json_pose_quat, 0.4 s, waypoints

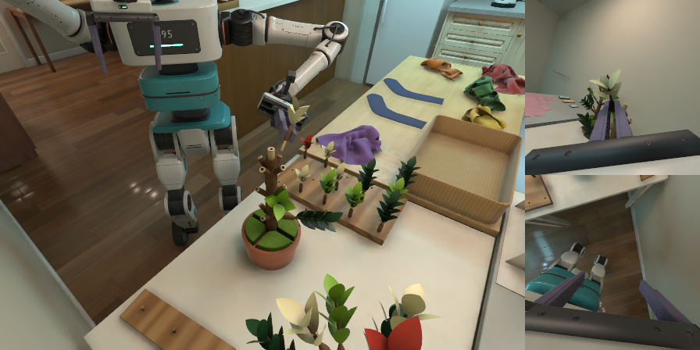R 285 -75 428, -9 -17 -98, 36 -92 12, 128. L 561 312 348, 99 -8 13, -13 -89 45, 11. Base. Camera 1103 203 694, -76 7 -65, 11 99 -2
{"right": {"position": [0.285, -0.075, 0.428], "rotation": [0.074, 0.979, 0.180, -0.060], "gripper": 0.128}, "left": {"position": [0.561, 0.312, 0.348], "rotation": [0.203, 0.647, 0.128, 0.724], "gripper": 0.011}, "base": [0.000, 0.000, 0.000]}

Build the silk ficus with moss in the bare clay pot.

{"right": {"position": [0.286, -0.076, 0.428], "rotation": [0.070, 0.980, 0.178, -0.057]}, "left": {"position": [0.566, 0.309, 0.352], "rotation": [0.205, 0.646, 0.128, 0.725], "gripper": 0.000}}
